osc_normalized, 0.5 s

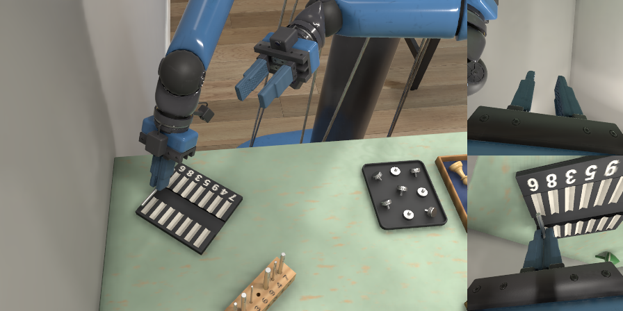R 540 37 49, 45 14 -88, -29 96 0, 5. L 389 131 261, 97 25 -6, -23 95 22, 34. Camera 715 480 742, -37 -46 -80, -77 64 -1

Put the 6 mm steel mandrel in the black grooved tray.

[-0.005, -0.001, -0.133, 0.000, 0.000, 0.000, 0.99, 0.000, 0.000, 0.000, 0.000, 0.000, 0.000, 0.28]
